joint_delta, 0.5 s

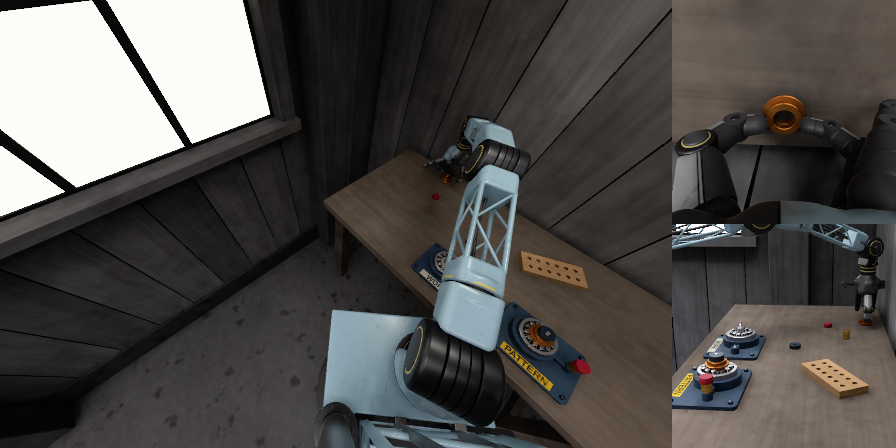R joints 21 73 8 40 -8 68 -60, 945 -295 885, 0 0 -100, 72 70 0, 40, tips 0 -33 158, 30 122 160, 0 30 160, -30 117 163. Torso joints 548. Base. Camera 13 209 1689, 58 5 -81, 9 -100 0

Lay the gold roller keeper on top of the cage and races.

R501436488588514476499485t500514494i500487510m500480491r500491507 B500500500
